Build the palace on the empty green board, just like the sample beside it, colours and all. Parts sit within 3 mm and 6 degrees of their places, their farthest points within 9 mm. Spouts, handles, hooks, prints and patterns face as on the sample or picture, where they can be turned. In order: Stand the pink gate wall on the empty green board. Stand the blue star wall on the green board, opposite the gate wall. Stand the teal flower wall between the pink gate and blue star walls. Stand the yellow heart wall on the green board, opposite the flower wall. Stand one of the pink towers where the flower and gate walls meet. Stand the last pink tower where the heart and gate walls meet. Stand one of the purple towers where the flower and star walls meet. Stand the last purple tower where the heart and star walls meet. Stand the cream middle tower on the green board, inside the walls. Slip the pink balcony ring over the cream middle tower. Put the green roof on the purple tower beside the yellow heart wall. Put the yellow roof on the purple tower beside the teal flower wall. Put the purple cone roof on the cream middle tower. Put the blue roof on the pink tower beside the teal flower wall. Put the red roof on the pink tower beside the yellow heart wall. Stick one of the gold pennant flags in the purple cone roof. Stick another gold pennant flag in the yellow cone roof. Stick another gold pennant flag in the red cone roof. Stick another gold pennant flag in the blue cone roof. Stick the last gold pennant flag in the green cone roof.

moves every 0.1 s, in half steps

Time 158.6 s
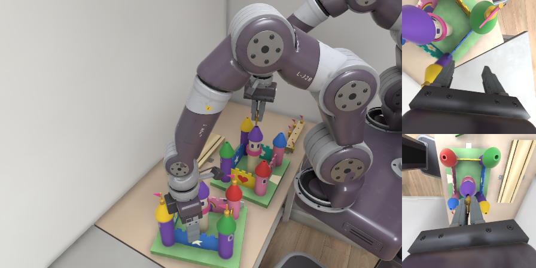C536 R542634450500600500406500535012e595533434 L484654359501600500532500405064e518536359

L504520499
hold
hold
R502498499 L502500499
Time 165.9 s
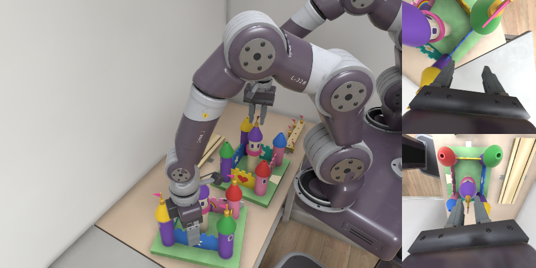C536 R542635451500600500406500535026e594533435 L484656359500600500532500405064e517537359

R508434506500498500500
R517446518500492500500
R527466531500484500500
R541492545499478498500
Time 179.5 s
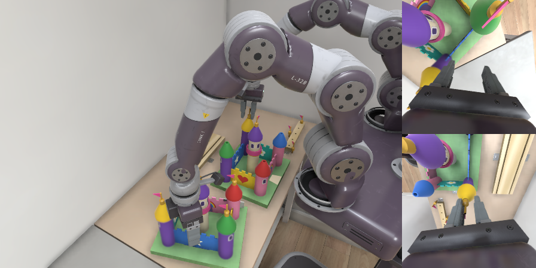C536 R539649478500600500406500534026e584546451 L484656359500600500532500405064e517538359

hold
hold
R502496499
R502492499
R503490501
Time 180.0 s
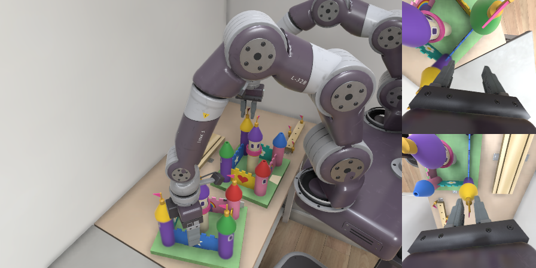C536 R539649478500600500406500534026e585545451 L484656359500600500532500405064e517538359

hold
R504498499
hold
hold
hold
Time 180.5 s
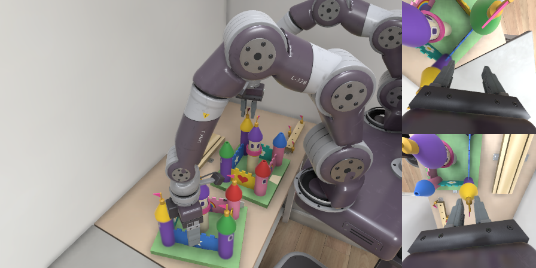C536 R539648478500600500406500534026e585545451 L484656359500600500532500405064e517537359

R503498501500500500474
hold
hold
R502496499
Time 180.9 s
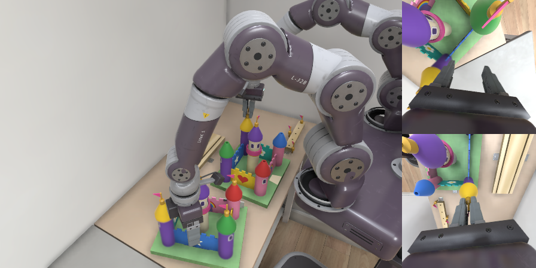C536 R539648478500600500406500534012e585545451 L484656359500600500532500405064e517537359

hold
hold
hold
R504502501
R504506501
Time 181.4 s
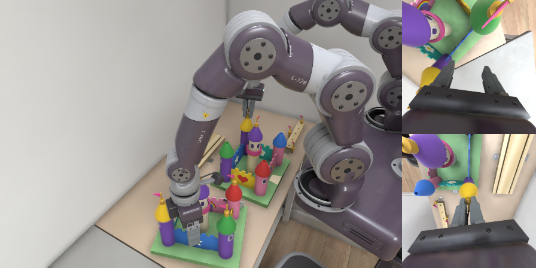C536 R539648478500600500406500534012e585545451 L484656359500600500532500405064e517537359

R502510499
R502514499
R502514499
hold
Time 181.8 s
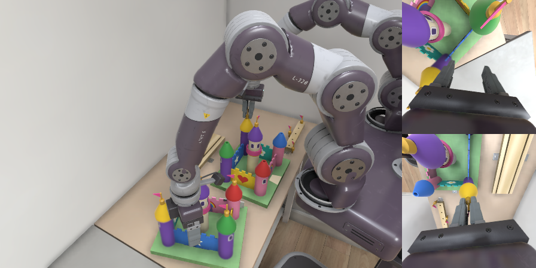C536 R539649478500600500406500534012e584546451 L484656359500600500532500405064e517538359

hold
R504506501
R504498501498500501514
R504496499
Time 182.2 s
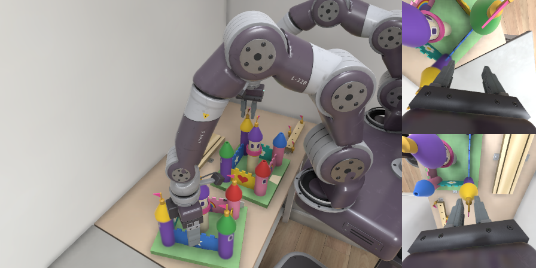C536 R539649478500600500406500534026e585545451 L484657359500600500532500405064e517538359

hold
hold
hold
hold
hold
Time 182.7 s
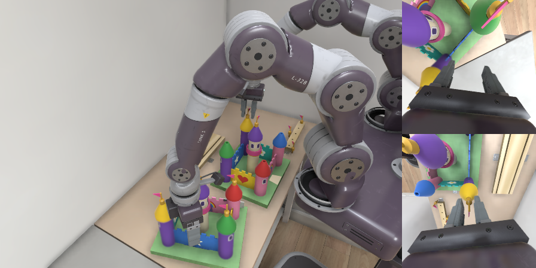C536 R539648478500600500406500534026e585545451 L484656359500600500532500405064e517537359

R503476501
R503450501
R507432502500498500500
R514430504500496500500
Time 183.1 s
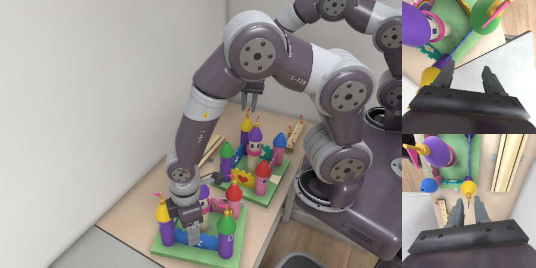C536 R539640478500600500406500534026e588540449 L484656359500600500532500405064e517537359

R527446510500488500500
R541468520499480498500
R555494530501474497500
R567516536502470499500
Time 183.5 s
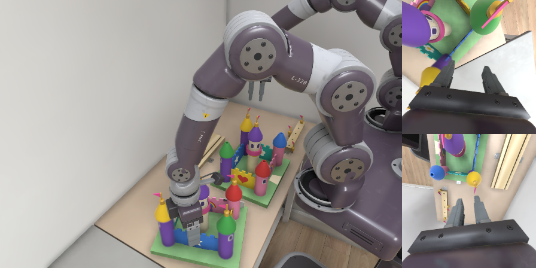C536 R547632482500600500402500520026e595535449 L484656359500600500532500405064e517538359

R574534538500466500500
R579544539500464500500
R579550541501464497500
R577550541501462497500
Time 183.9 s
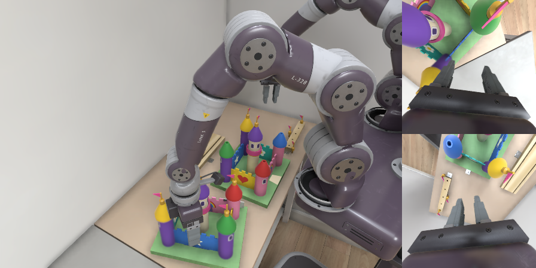C536 R563641490500600500400500494026e600536455 L484656359500600500532500405064e517538359

R577552539502462499500
R579558539502464499500
R577564539502464499500
R574568538502466499500
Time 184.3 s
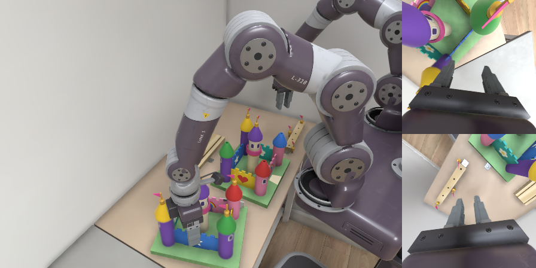C536 R580654499499600500406499467026e605542463 L484656359500600500532500405064e517538359

R567576534501468497500
R557582531501472497500
R544582523502480499500
R531576517502486499500
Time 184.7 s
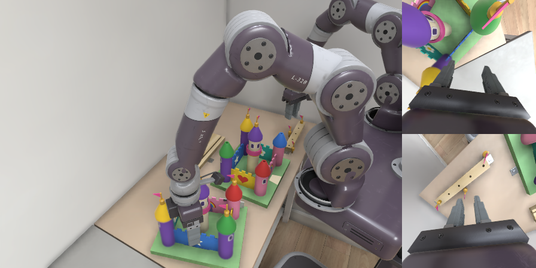C536 R592671505500600499414499448026e608553474 L484656359500600500532500405064e517538359

R518560509
R508540504503498501500
R502520499
hold
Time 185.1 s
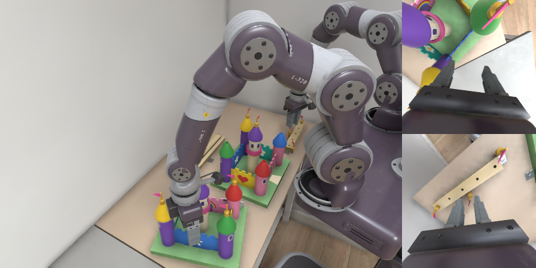C536 R594681506500600500416499445026e607560479 L484656359500600500532500405064e517537359

hold
hold
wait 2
R499498498
hold
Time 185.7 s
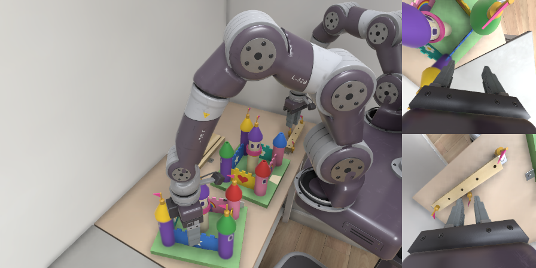C536 R594681506500600500416500445026e607560478 L484656359500600500532500405064e517538359

hold
hold
R497514505500502500500
R494528508
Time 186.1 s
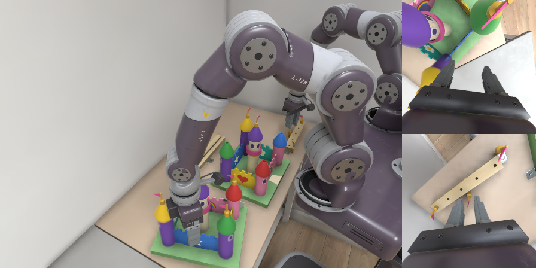C536 R593683507500600500416500446026e607561479 L484656359500600500532500405064e517537359

R497538505500502500500
R500538500
R502530499
R502520499
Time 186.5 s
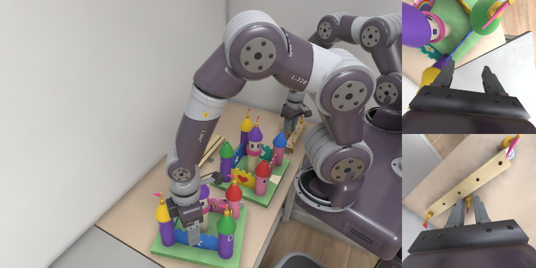C536 R593691507500600500415500447026e605568482 L484656359500600500532500405064e517537359

R502510499
hold
hold
R501498497500500500474
hold
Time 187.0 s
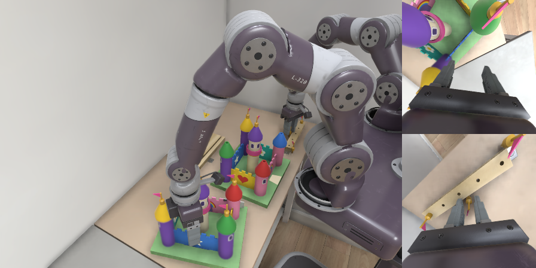C536 R593691507500600500415500447024e605570482 L484656359500600500532500405064e517537359

hold
hold
hold
hold
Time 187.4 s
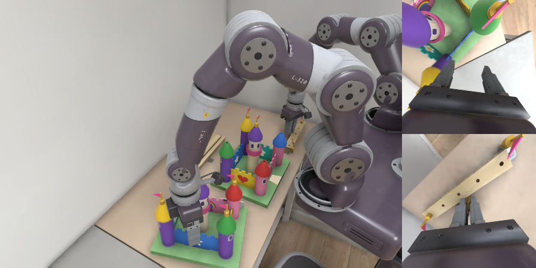C536 R593691507500600500415500447012e605570482 L484656359500600500532500405064e517537359

R500482500
R502462499
R501440497
R500424494500502500500
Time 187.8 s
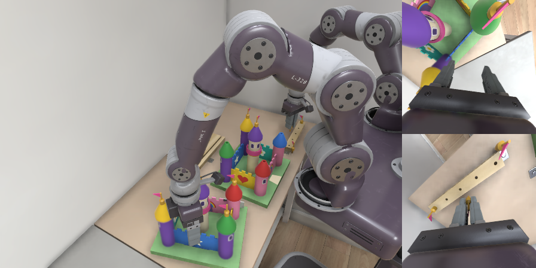C536 R593682507500600500415500447012e606563480 L484656359500600500532500405064e517537359

R495416485500504500500
R490412476499506498500
R483416468497510499500
R478424459498512501500
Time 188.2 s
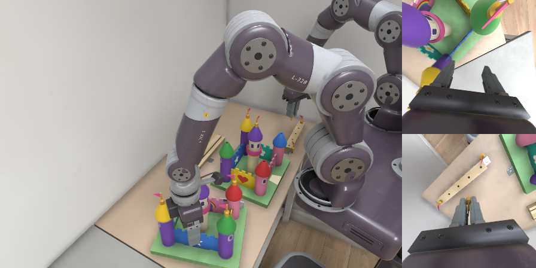C536 R590664502500600501412500452012e607548470 L484656359500600500532500405064e517538359

R474432448498516501500
R468438437498520501500
R463448428498522501500
R458456419498524501500
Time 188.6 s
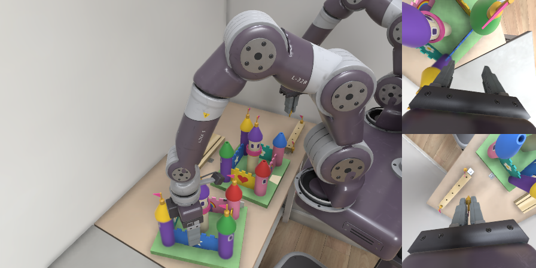C536 R582651488500600501406501466012e607538458 L484656359500600500532500405064e517538359

R453464410498526501500
R449470405496528501500
R448478404497530503500
R449484401497532503500
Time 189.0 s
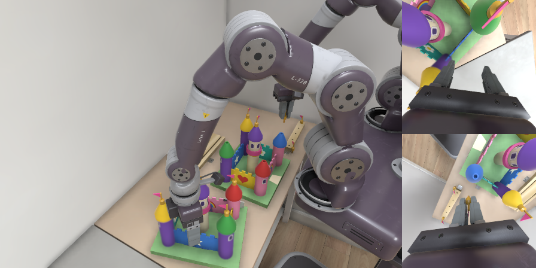C536 R571646468500600501401500487012e605532445 L484656359500600500532500405064e517538359

R449488399496532501500
R447490400496530501500
R446492402496530501500
R448492402496532501500
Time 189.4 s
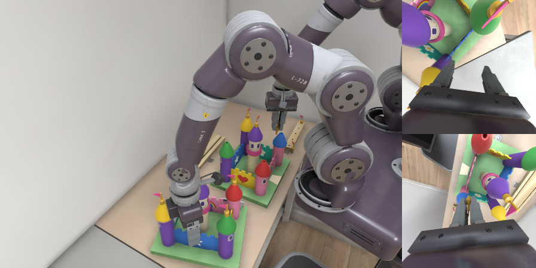C536 R559644447501600501400501510012e600531435 L484656359500600500532500405064e517538359

R447496400499532503500
R448500402499530503500
R455510412496526501500
R462518426496522501500
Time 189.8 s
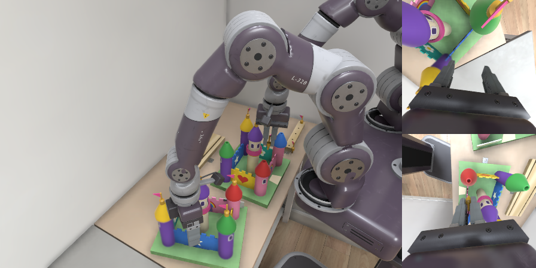C536 R548645428501600501405500530012e593533426 L484656359500600500532500405064e517538359

R475524451497516503500
R487524475499508503500
R497516491
hold
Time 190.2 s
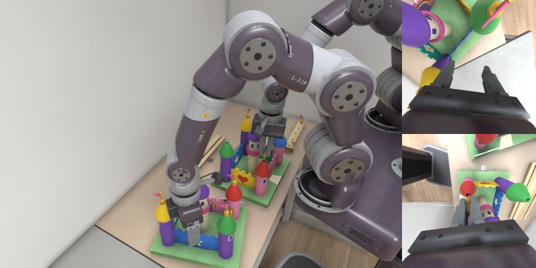C536 R545649423500600500406500535012e589537423 L484656359500600500532500405064e517537359

hold
hold
R502500499
R503502501
R503506501
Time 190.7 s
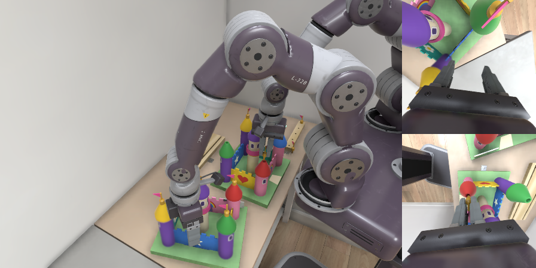C536 R545650423500600500406500535012e588537423 L484656359500600500532500405064e517537359

R503506501
R502506499
R504506499
R504506499
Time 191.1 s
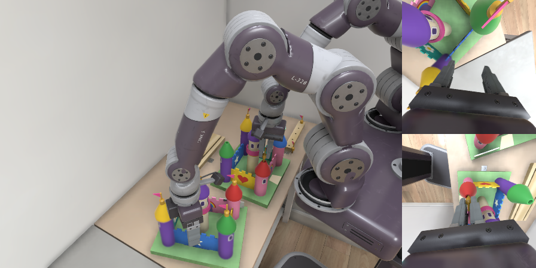C536 R545651423500600500406500535012e588538423 L484656359500600500532500405064e517537359

R503504501
R503506501
R503510501
R502510499
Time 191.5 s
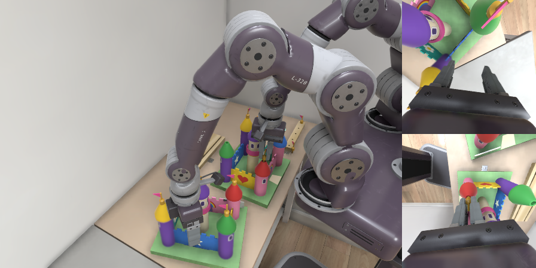C536 R545653423500600500406500535012e587539423 L484656359500600500532500405064e517537359

R502510499
R503510501
R503512501
R502512499
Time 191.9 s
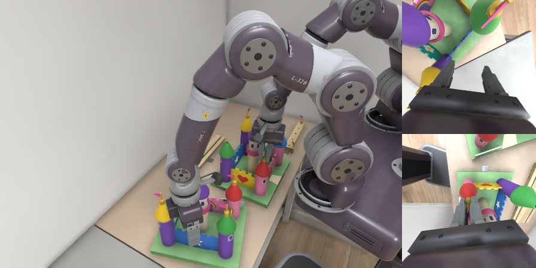C536 R545655423500600500406500535012e585540423 L484656359500600500532500405064e517537359

R502510499
R503498501
hold
hold
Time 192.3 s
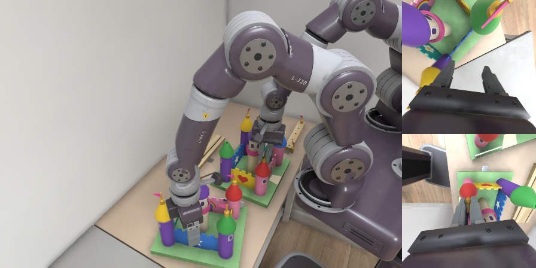C536 R545655423500600500406500535012e585540423 L484656359500600500532500405064e517538359

hold
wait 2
R503500501500500500514
hold
hold
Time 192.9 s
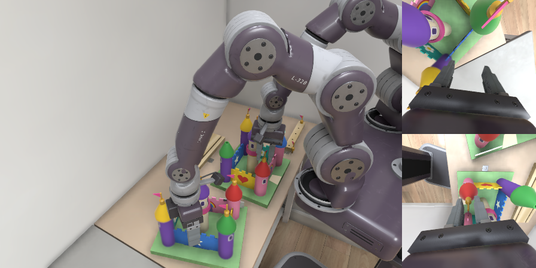C536 R545655423500600500406500535026e585540423 L484656359500600500532500405064e517537359

hold
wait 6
R504474501
R504450501
R508440504500498500500
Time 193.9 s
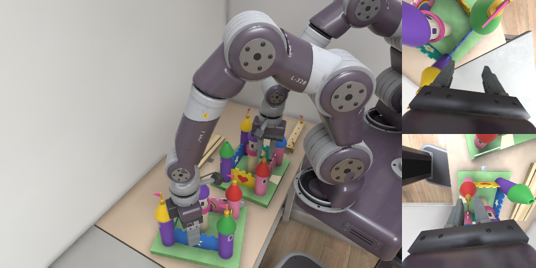C536 R545650423500600500406500535026e588537423 L484656359500600500532500405064e517537359

R513442513500494500500
R528458533500488500500
R543478553499480498500
R558498571499472498500
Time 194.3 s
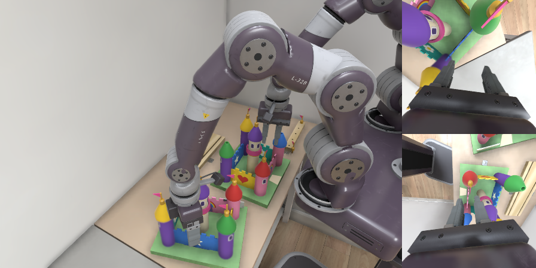C536 R551641430500600500404500527026e597531426 L484656359500600500532500405064e517537359

R566512581502466499500
R569522584502466499500
R569526584502466499500
R569528586504466499500
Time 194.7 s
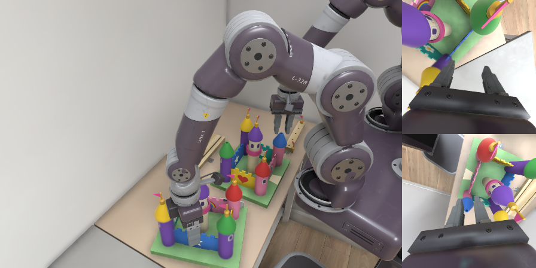C536 R565645447499600499400499502026e603530434 L484656359500600500532500405064e517538359

R569528586504466499500
R568530582502466499500
R567532579502468499500
R560542571503472497500
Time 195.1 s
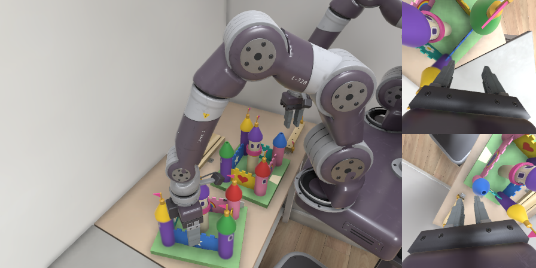C536 R579651465499600499403499477026e606532444 L484656359500600500532500405064e517538359

R550554561503474497500
R540568550504480499500
R532580540502484499500
R522586528502490499500
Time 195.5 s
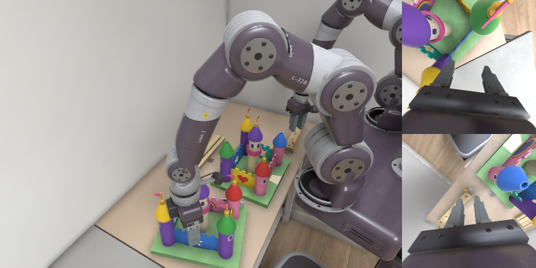C536 R588666475500600499407499462026e604542457 L484656359500600500532500405064e517538359

R514582516502494499500
R509564508
R505544503503498501500
R504522499
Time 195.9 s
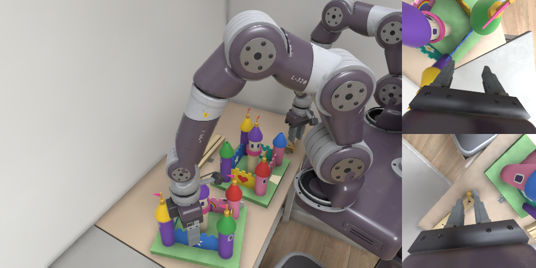C536 R589680478500600499409500459026e600554465 L484656359500600500532500405064e517538359

hold
hold
R499514504
R499530509
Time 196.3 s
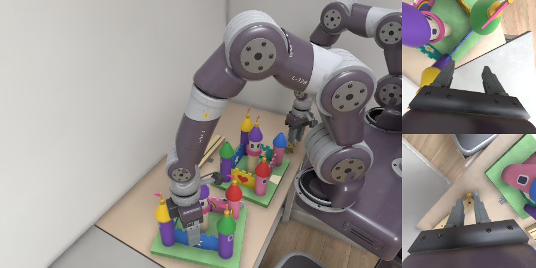C536 R589682478500600500409500459026e599556466 L484656359500600500532500405064e517538359

R500538506
R501538502
R502530499e495530504 Le498500501
R502520499e501522497 Le496500501
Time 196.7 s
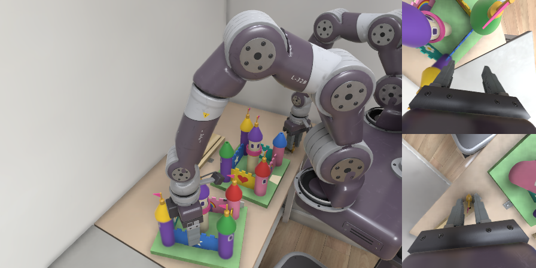C536 R589690479500600500409500459026e597563469 L484656359500600500532500405064e517537359

R502510499
hold
hold
R502498499500500500474
